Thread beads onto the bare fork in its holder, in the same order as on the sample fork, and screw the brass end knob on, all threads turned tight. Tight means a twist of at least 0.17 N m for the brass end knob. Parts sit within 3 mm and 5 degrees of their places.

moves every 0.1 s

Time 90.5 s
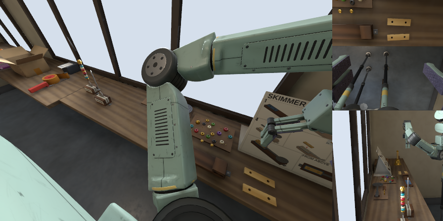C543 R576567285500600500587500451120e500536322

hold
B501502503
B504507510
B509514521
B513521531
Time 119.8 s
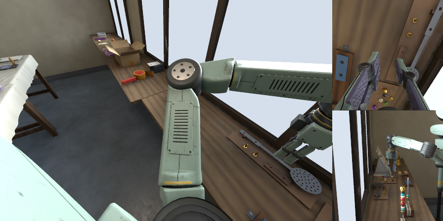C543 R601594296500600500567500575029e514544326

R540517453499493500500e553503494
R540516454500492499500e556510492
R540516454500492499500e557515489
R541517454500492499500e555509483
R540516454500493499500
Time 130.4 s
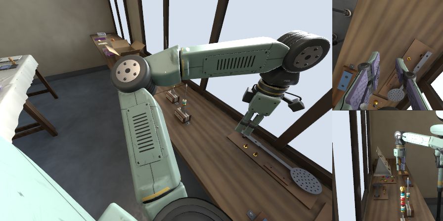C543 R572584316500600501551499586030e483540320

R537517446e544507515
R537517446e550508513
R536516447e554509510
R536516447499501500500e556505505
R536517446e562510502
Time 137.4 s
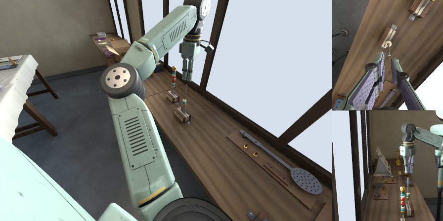C543 R526568381501600499549500587012e474544318

hold
hold
hold
R508502489500500500517
R517504477
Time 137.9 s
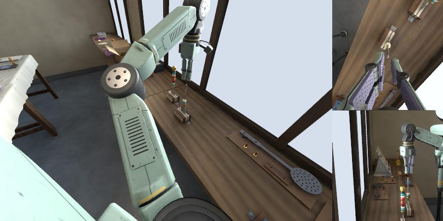C543 R526568381501600500549500587014e473544318

R523505467
R528506460
R533509453
R536511449
R537513447499501500500
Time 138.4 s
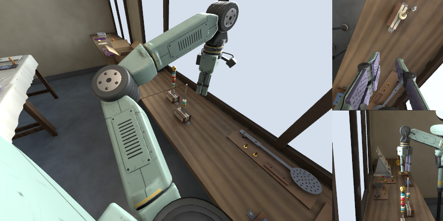C543 R542573359500600501549499587030e469544316

R538515445
R538515445
R537515446
R537516446
R538516445499501499500
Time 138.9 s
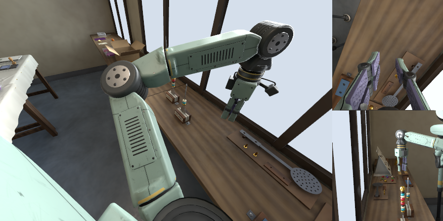C543 R563581329500600501550500587030e476542318

R538516445
R538516444e538502514
R538516445e544506515
R538516446e551511515
R537516447499501500500e554507510
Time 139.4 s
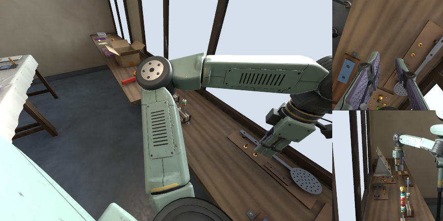C543 R583590299500600501551499586030e498543325

R536515447e558508506
R537515446e562511503
R538516445e563505495
R537516446e562504489
R537515446500501499500e565512486
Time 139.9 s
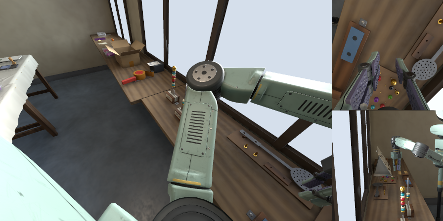C543 R603598270499600500551500586030e531546324

R538516445e564511480
R538516446e559505473
R537515447
R537516446
R536518449
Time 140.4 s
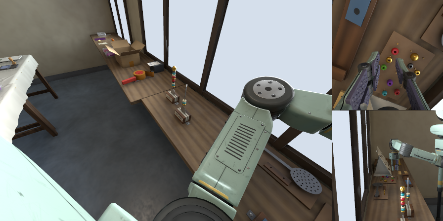C543 R623608241499600501552500585030e564549308

R533521454
R526526463
R518528476
R511526487
R505521494
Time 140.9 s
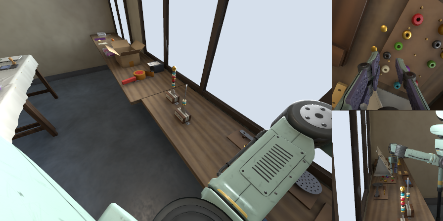C543 R635621223499600501552500585030e580556294

R502511498
R501503500
hold
R500500501
hold
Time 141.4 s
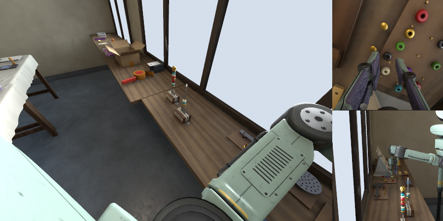C543 R636624223500600500552500585030e581557294

hold
R501509500
R501517500500501500500
R500518499
R500515499
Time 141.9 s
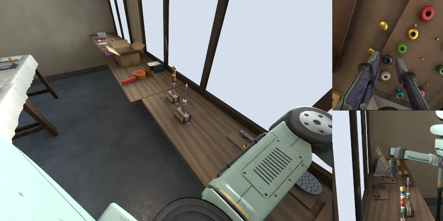C543 R636629223500600500553500585029e581560294

R500512500
R501514501500500499483
R501515502
R502514503
hold
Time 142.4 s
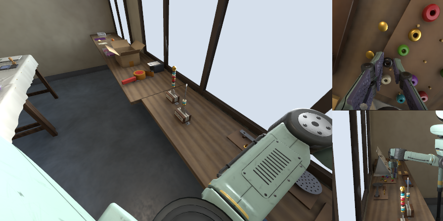C543 R636632223499600499553501585017e582561294

hold
hold
R500502500
R500494500500500500495
R500482501
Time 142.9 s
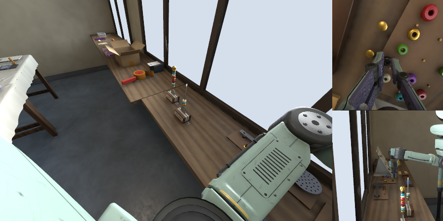C543 R636630223500600500553500585012e581560295

R498468503
R497466505
R498480503
hold
hold
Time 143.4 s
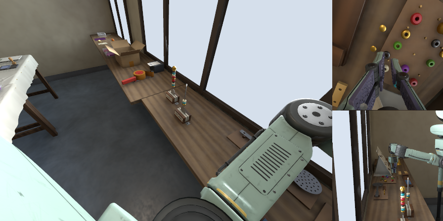C543 R635619224500600500553500585012e579555295

R502506497500500500518
R503512495
R503517496
R501518498
R500518500
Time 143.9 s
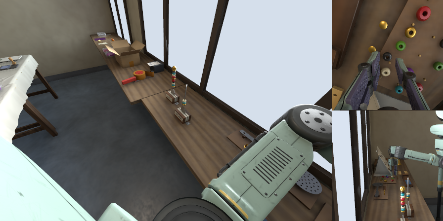C543 R636627223500600500553500585029e581558294

R500517500
R500514500
R500512500
R500513501501500500500
hold
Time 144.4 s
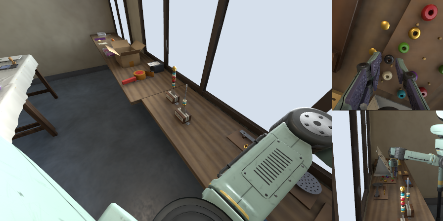C543 R636629222499600499553501585029e582560294

hold
hold
R502512503
R501510502
R500502500
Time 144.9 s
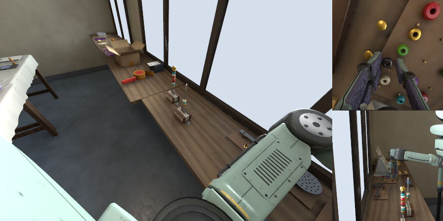C543 R636633223500600500553500585028e582561294

R499501500
R500500500500500500500
hold
hold
R499499499
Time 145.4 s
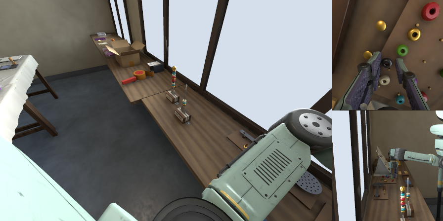C543 R636633223500600500553500585028e582561294

hold
hold
R499499499500499500483
hold
hold
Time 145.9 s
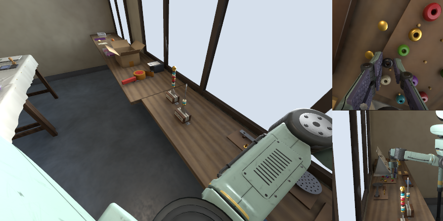C543 R636633223500600500553500585019e582561294

hold
hold
hold
R500501500500500500492
hold
hold
